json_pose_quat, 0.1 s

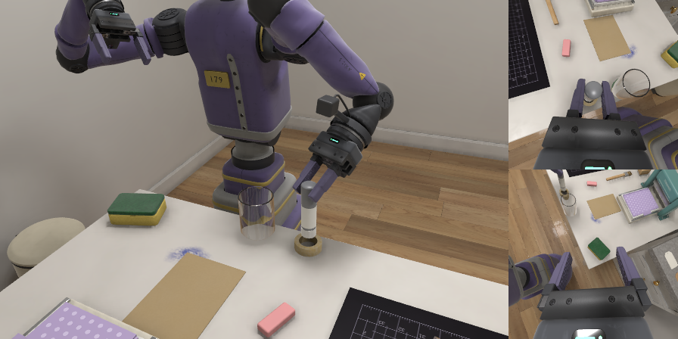R 327 -70 285, 40 66 -64, 92 -32 25, 68. L 379 304 117, 75 -33 -57, -40 -91 0, 24. Camera 884 492 459, -76 -42 -49, -46 89 -6
{"right": {"position": [0.327, -0.070, 0.285], "rotation": [0.145, -0.705, -0.567, -0.401], "gripper": 0.068}, "left": {"position": [0.379, 0.304, 0.117], "rotation": [0.096, 0.868, -0.183, 0.452], "gripper": 0.024}}

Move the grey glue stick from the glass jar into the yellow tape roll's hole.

{"right": {"rotation": [0.145, -0.705, -0.567, -0.402]}, "left": {"position": [0.379, 0.303, 0.113], "gripper": 0.000}}
